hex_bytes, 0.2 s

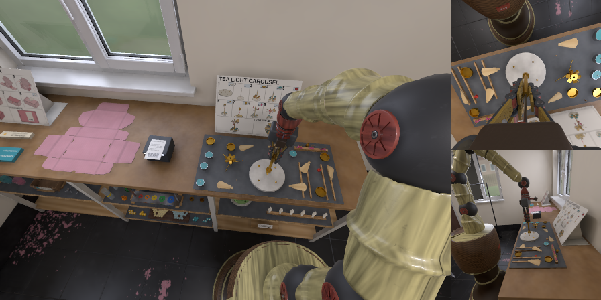R 200 683 442, -1 100 1, -95 -1 30, 11. Base. Camera 862, 0 82 57, 100 0 0

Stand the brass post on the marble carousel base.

7F9802849800800800FFF800800800
